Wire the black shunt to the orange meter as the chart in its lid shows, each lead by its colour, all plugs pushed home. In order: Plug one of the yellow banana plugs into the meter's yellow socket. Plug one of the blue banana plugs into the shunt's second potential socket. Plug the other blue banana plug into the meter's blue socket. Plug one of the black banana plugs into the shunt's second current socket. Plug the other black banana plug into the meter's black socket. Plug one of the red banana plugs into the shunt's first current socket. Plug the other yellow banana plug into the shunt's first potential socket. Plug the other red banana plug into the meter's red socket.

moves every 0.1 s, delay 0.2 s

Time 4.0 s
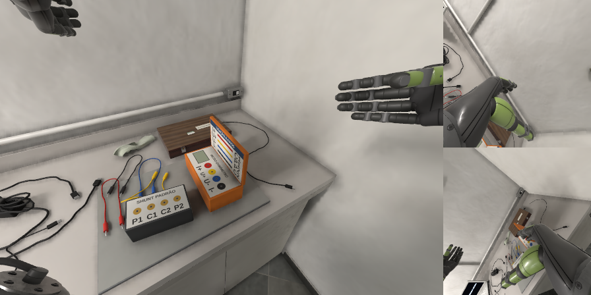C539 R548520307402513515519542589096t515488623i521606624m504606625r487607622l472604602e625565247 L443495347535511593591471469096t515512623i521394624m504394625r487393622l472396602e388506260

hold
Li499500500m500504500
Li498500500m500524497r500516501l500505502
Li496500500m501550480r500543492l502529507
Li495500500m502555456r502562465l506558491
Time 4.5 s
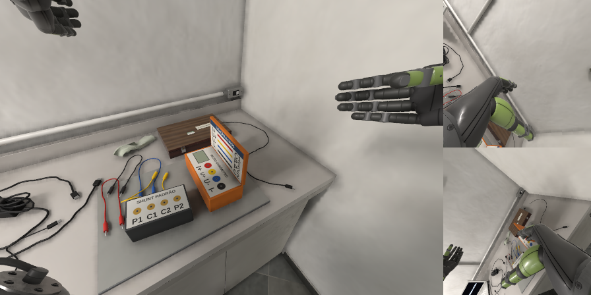C539 R548520307402513515519542589096t515488623i521606624m504606625r487607622l472604602e624565247 L443495347535511593591471469096t515512623i521394624m504397625r487394622l472396602e388506260

Lm502534457r503548448l507558463
Lm501512474l505532455
Lm501503492l501507467
Lm500501495r500500495l500500489
Lr500499495l500500495
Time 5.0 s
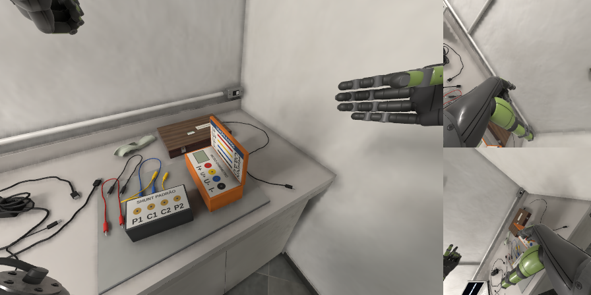C539 R548520307402513515519542589096t515488623i521606624m504606625r487607622l472604602e624565247 L443495347535511593591471469071t515512623i515396624m506456579r490461572l479462568e388506260

L499492498r500499496
L497486497t500497501i500501500
L497499502498505499500t500494502i500506502m500500499
L497521510495511498500t500498501i500502501
L497538514492514498500t500495501i500501500
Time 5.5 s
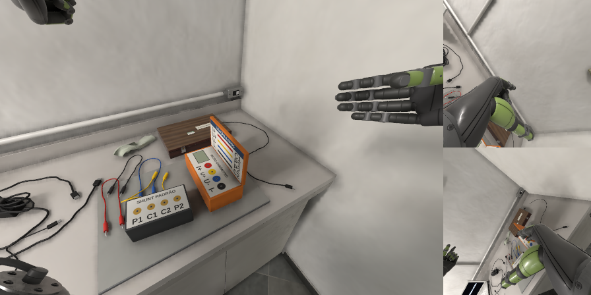C539 R548520307402513515519542589096t515488623i521606624m504606625r487607622l472604602e624565247 L443492347536511593590471468068t515511623i515399625m506456575r490460566l478461560e389505260

L498546514491514498500t500489503i500508502m500500499r500500499l501500499
L499549512491513498500t500498500i500498499m500500501r499500500l501500500
L501549510491511498500t500495499i500501498m500500501r500500501
L502548509490509498500t500498501i500501500m500501500r500499500
L502547508490508499500t500483501i500516502m500500497r500500497l500500498
